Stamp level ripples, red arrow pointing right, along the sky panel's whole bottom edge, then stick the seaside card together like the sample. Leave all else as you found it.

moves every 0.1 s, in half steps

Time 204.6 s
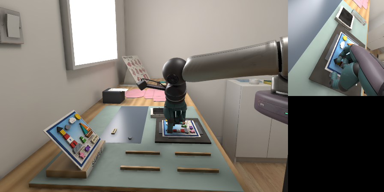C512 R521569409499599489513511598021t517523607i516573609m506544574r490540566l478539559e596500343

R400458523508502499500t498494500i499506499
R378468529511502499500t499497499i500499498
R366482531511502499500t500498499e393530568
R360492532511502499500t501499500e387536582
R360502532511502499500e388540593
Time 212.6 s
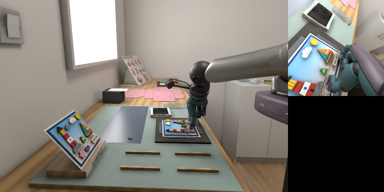C512 R545571429499600496516504599029t517517607i516577606m506544574r490540566l479539559e602499340

R501496498
R498482496497496498500t500505500i500495503
R482470491498484499500t502512500i501489502
R464462487500470500500i501488500
R448466485502458501500t501508500i501494499
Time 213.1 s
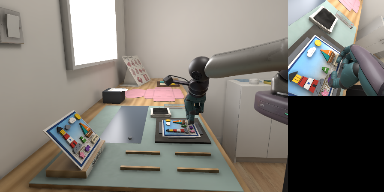C512 R542567427500600496507504600013t518528607i517566608m506544574r490540566l479539559e603497340

R441474481502450501500t500504500i501494500e503474505
R438482479503448500500e499476507
R436486478503446500500t499494499i500497499e498472509
R436490478504446501500t500498499i501496498m500500497r500501498l500500498e496466512
R433492478503446502500i500499500m500500501r500500501l500500501e493458515
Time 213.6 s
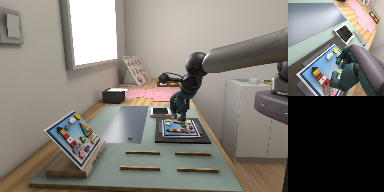C512 R529564423501600498473503596010t517527606i518561607m506544572r490540565l479539558e604491342

R433494478503446502500t500503499i500498499m500500499r500500499l500500499e488456519
R433494478500446503500m500500498r500500498l500500498e484450523
R436496478502446501500t500500501i500501500m500500501r500500501l500500501
R436496478502446504500t500501500i500499500m500500501r500501500l501500500
R438498479503446502500m500500498r500501498l500500499
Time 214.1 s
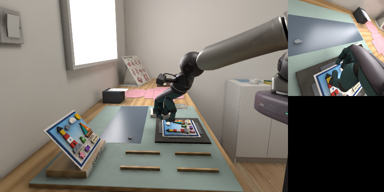C512 R516563419501600499440501580007t517530606i518561607m506543573r490541565l479539559e600481346

R435498479502446504500i500500501m500500501r500500501l500500501
R435500479502446504500t501502501i500502501
R435502479502446504500
R436502478502446504500t500501501
R436502478500446503500
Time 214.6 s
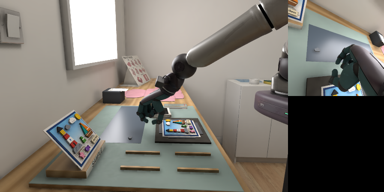C512 R504564414500600501416499554006t518532607i518562608m506543574r490540566l479539560e592467359

R435504479500446503500e444426613
R435506479500446503500
R438512479502448504500
R442514480501452506500
R459510488499466504500
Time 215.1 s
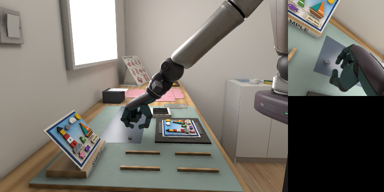C512 R491567410498600501402498522006t517532607i518562608m506543574r490540566l479539560e581455382

hold
hold
R498498499500496500500
hold
hold
